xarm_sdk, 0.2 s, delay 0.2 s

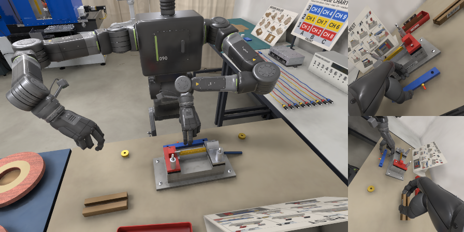R 435 -332 187, 0 0 -100, 34 94 0, 32, tips 15 23 125, 23 70 125, 6 71 125, -10 40 66, -22 39 59. L 338 3 53, -1 0 -100, -100 -1 1, 37, tips 15 -21 124, 24 -73 125, 6 -73 126, -10 -40 66, -21 -39 59. Base. Camera 895 -127 638, -77 11 -63, 17 98 -3
right.set_servo_cartesian([434.5, -331.9, 186.8, 179.9, -0.3, 160.1])
right.set_gripper_position(283)
right.move_thumb(15.2, 23.3, 124.7)
right.move_index(23.3, 69.8, 125.2)
right.move_middle(5.9, 70.7, 125.4)
right.move_ring(-9.8, 40.4, 65.8)
right.move_little(-21.5, 39.3, 59.5)
left.set_servo_cartesian([338.3, 2.6, 53.0, 179.6, 0.0, -89.5])
left.set_gripper_position(330)
left.move_thumb(14.6, -20.8, 124.1)
left.move_index(23.5, -73.0, 125.2)
left.move_middle(6.3, -73.1, 125.6)
left.move_ring(-10.1, -40.3, 65.8)
left.move_little(-21.1, -38.9, 59.5)
base.move(0.0, 0.0, 0.0)

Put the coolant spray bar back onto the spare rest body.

right.set_servo_cartesian([434.7, -331.8, 187.1, 179.9, -0.2, 160.1])
right.move_thumb(14.5, 23.3, 124.8)
right.move_index(23.3, 69.1, 125.2)
right.move_ring(-9.9, 40.3, 65.4)
right.move_little(-21.4, 39.1, 59.5)
left.set_servo_cartesian([339.0, 3.6, 35.0, 180.0, 0.0, -88.6])
left.set_gripper_position(329)
left.move_thumb(14.8, -20.3, 124.1)
left.move_index(23.3, -72.8, 125.1)
left.move_middle(6.3, -73.2, 125.6)
left.move_ring(-10.2, -40.4, 65.9)
left.move_little(-21.0, -39.5, 58.7)
